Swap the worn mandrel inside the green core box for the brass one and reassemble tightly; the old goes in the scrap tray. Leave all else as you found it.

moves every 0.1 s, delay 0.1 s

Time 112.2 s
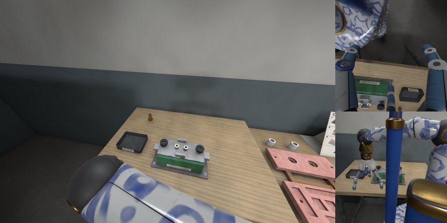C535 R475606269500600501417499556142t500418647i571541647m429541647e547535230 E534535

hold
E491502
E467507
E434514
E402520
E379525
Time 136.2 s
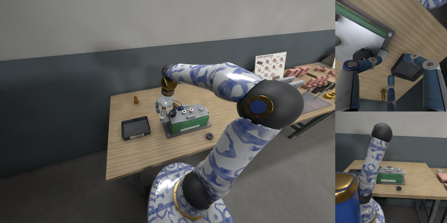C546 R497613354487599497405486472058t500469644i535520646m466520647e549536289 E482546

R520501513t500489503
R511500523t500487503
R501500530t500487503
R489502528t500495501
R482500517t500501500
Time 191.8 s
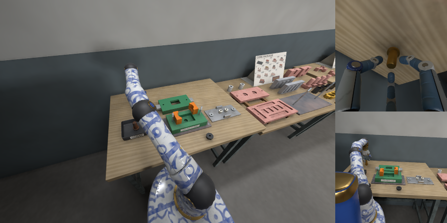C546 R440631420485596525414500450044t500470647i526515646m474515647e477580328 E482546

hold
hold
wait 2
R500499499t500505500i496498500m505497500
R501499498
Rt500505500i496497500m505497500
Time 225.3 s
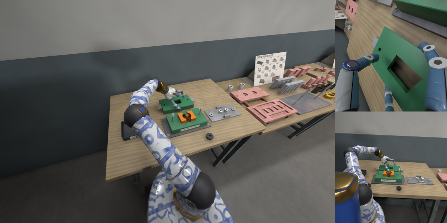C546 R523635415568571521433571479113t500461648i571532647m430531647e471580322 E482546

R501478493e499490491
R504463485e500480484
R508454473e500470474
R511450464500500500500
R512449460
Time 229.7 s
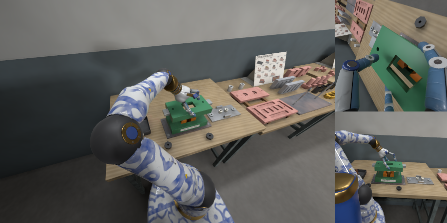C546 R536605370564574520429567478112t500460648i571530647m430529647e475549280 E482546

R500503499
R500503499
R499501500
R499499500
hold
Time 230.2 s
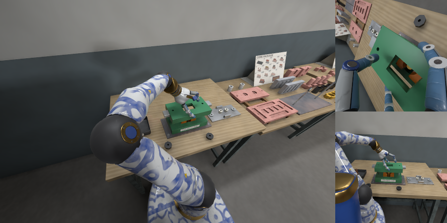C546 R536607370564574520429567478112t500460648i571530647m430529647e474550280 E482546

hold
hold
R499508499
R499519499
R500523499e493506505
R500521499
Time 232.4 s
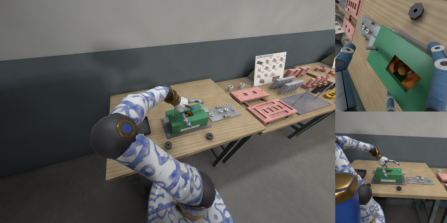C546 R536623370563575519428566478142t500411642i580544641m420543641e471553284 E482546

R500486500t500497499i498500501m502500501
R504475501t500500499i497498502m503498502
R519476507499500503500t500501500e517487507
R536484513498500506500e528484520
R550493518497500508500e538482530
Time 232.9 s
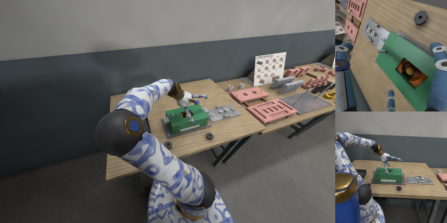C545 R542614372561577519426564478142t500407640i581547640m419547640e475550284 E482546

R555499519497500508500e543485535
R558502520498500509500e545489536
R558505519498499509500e545495537
R557510519498499509500e542502538
R555515519499500509500e540509540
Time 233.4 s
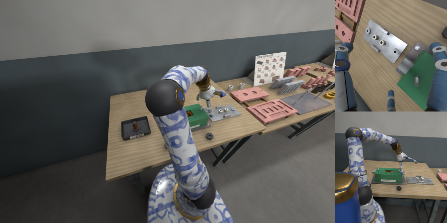C546 R572615382547587513417549474142t500407640i581547640m419547640e498543304 E482546

R554519518499500508500e541514540
R553519518499499508500e544518538
R548517516499499508500e543519533
R542515514499500507500e539520527
R531512511500500505500
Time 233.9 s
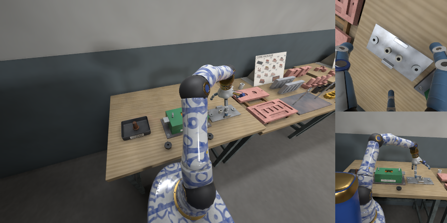C546 R600624391533594509410534472142t500407640i581547640m419547640e522552325 E482546

R522509507500499503500
R511505503
R502502501501500501500
hold
R500500500
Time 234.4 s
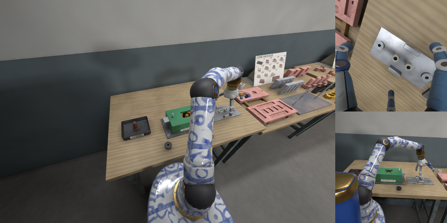C546 R608627393529595509409530472142t500407640i581547640m419547640e533558331 E482546

hold
hold
R503508501500501499500t500502502i496498503m503498502
R506516501t500508505i491495506m508496505
R505520500t500507504i496497503m505497503
R502520499t500507503i489494505m510494505
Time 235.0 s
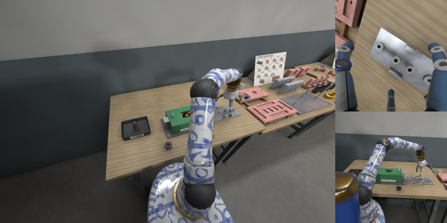C546 R609631394529595509409531472142t500410642i577545643m422545642e533559332 E482546

R500519500t500499499i497498501m500500501
R500515500t500501501i497498502m501499502
R500508499t500501501m502499501
Rt500505503
Rt500509503i487493504m513493505
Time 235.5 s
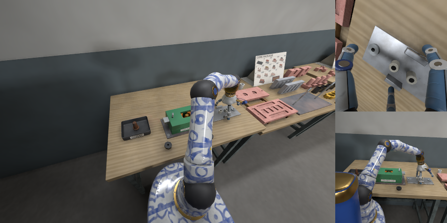C546 R610640393529595509409531472142t500415645i571541646m427542646e534561334 E482546

R500500500t500502501i499500500m501500501
hold
Ri506503498m495502498
hold
hold
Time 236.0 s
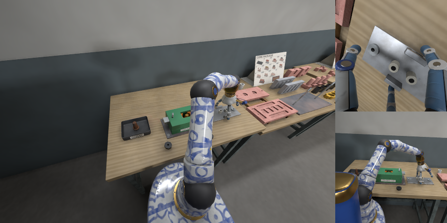C546 R610640393529595509409531472142t500419647i569540647m430540647e534561334 E482546

R500499500t500505500i495497500m504498500
Rt500511500i490495500m509495500
Rt500511500i491495500m510495500
R499500500t500509499i491495499m509495499
Rt500506499i491495499m509495499
Rt500505500i502501500m499501500
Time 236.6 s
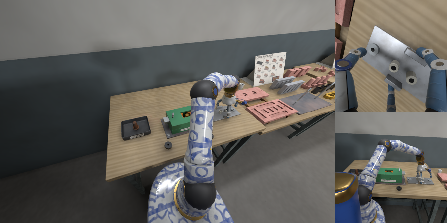C546 R609640393529595509409531472120t500433647i560534646m441534646e533561334 E482546

Rt500506500
Rt500507500
R500500500t500499501i494497501m505497501
Rt500505501i481490501m518489501
Rt500499500i500501500m503498500
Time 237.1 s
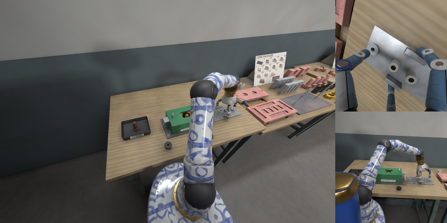C546 R609640394529595509409531472116t500438647i560534647m441534647e533561334 E482546

Rt500499499m498502500
Rt500498499
hold
Rt500501500
Rt500502500
hold
Rt500499500
Rt500499500
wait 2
Rt500503501i490494502m510494502
Rt500515500i475485501m525486501
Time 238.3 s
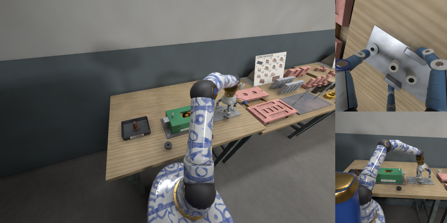C546 R609640394529595509409531472117t500440647i561535647m440535647e533561334 E482546

Rt500526498i461477498m539478497
Rt500523497i460479496m539479495
Rt500512498i460483496m539483495
Rt500503500
Rt500477502i490506499m509507499
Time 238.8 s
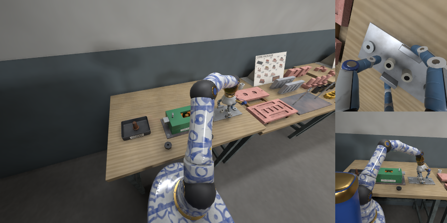C546 R609641393530595509409531472088t500467645i558522648m443521648e533561334 E482546

Ri489507498m510508498
Ri487507497m512508498
Ri485503498m514504499
Rt500498500i483501499m516501499
Ri482499500m518499500
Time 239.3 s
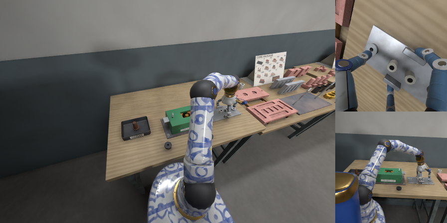C546 R609640394530595509409531472110t500444647i558532645m441532645e533561334 E482546

Ri480497500m520498500
Ri479496500m522496500
Ri477495501m523495501
Ri475494500m525495500
Ri474493500m527494500
Ri472493500m528493500
Ri470492500m530493500
Ri469491500m532492500
Ri467491500m533491499
Ri465490499m535491499
Ri464490498m536491498
Ri462490498m538490498
Ri461490497m539490497
R500495500i459489496m541489496
R500483500i458489496m542489496e498497498
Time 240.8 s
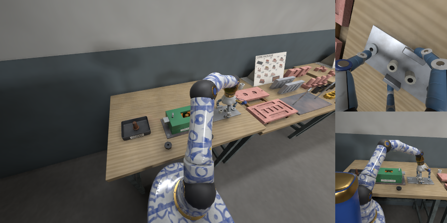C546 R609640394530595509409531472109t500443647i558531646m442531646e533561334 E482546

R498468499i457489495m544489495e496493494
R492454497i455489494m545489494
R487445496i454489494m546489494
R481441494i453489493m548489493
R473444492i451489493m549489493
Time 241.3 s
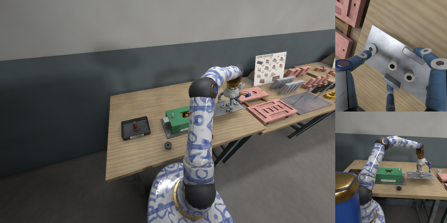C546 R606623393530595509409532472108t500443647i557529646m442530646e531556329 E482546

R462453487i450489492m550489492e479480476
R451463484m550489492e472479471
R443477482i450490492m551490492e471479466
R440488481i449491492e473480462
R440495480m551491492e479483461
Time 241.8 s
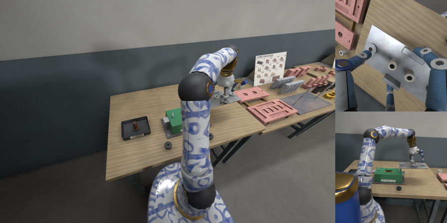C546 R584601386530595510409532473108t500443647i557529646m443530646e518544313 E482546

R439497480i449492492e484485461
R439497480i448492491m552491491
R441497481498500501500i448492491m552492491
R448498482i448492491
R457500485i448493491
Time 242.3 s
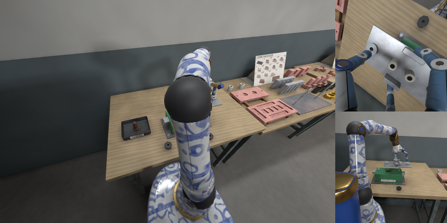C546 R555600377531595510409532473108t500443647i557530646m443530646e511535292 E482546

R471505489499500501500i447493491m553492491e499498489
R484508494
R493505497m553492491
Ri447492491m553492491
R499497499
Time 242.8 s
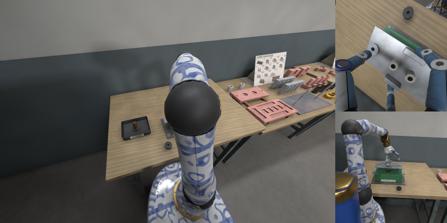C546 R538603372531595509409532473109t500443647i557532646m442532646e511534285 E482546

hold
Rm553492491
hold
hold
hold
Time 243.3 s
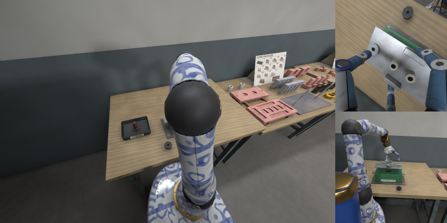C546 R538603372531595509409532473110t500443647i557533646m443533646e511534285 E482546

hold
Rm554492491
hold
hold
hold
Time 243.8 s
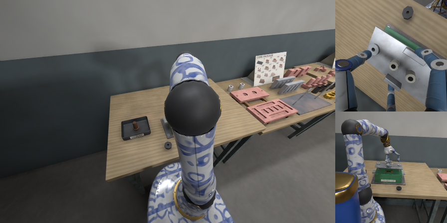C546 R538603372531595509409532473110t500443647i557533646m443534646e511534285 E482546

hold
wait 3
Ri446492491
hold
hold
Rm553490491
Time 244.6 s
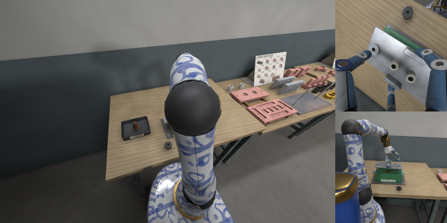C546 R538603372531595509409532473111t500443647i557533646m443534646e511534285 E482546

hold
hold
hold
hold
hold
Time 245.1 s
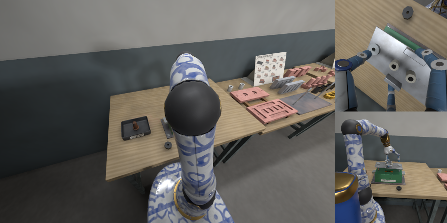C546 R538603372531595509409532473111t500443647i557534646m443534646e511534285 E482546

hold
Ri447490491
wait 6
Rm553489491
hold
hold
hold
hold
Ri447489491
hold
hold
Rm552489491
hold
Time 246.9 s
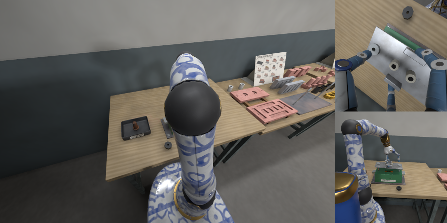C546 R538603372531595509409532473111t500443647i557534646m443534646e511534285 E482546

hold
Ri448489491
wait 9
R500499499500500500500m552488491
R500501498500500498500
R500502497500500498500
R500502497501500498500i448488491
R501502498
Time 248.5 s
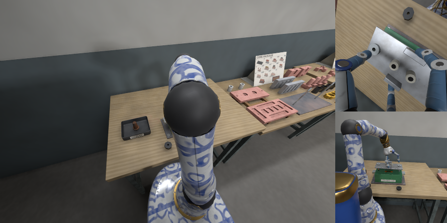C546 R538605371533594509410535473110t500443647i557534646m443533646e510534285 E482546

R500503499500500500500
R500503499
R500502499
R500502499
R500503499
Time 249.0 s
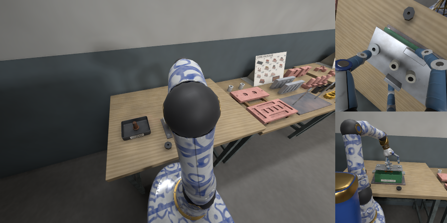C546 R538608371535593510411537473110t500443647i557533646m443533646e510534285 E482546

R500503499
R499503499
R498503499
R498502499
R498502499
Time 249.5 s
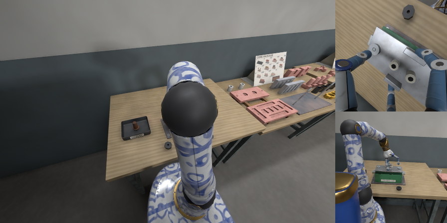C546 R538611370535593510411536473110t500443647i557533646m443533646e509534285 E482546

R499503499
R499503499
R500503499
R500503500
R500502500
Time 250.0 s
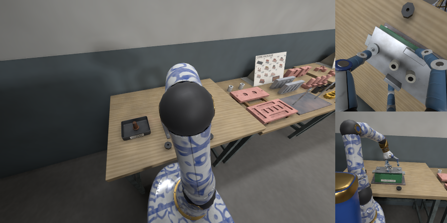C546 R538614370535593510411537473110t500443647i557533646m443533646e508535286 E482546

R499502499
R499503499
Ri449488491
R500501499
hold
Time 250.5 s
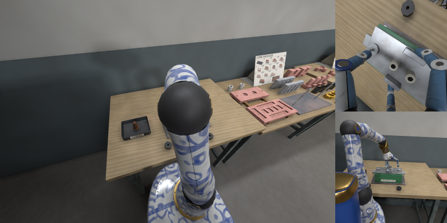C546 R538616371535593510411536473110t500443647i557533646m443532646e508535287 E482546

Ri449489491
hold
Ri493497501m508497501
Rt500495501i497499502m504499502
Rt500487502i504504502m497504502
Rt500483501i510508501m492508501
Rt500485499i512508499m490508499
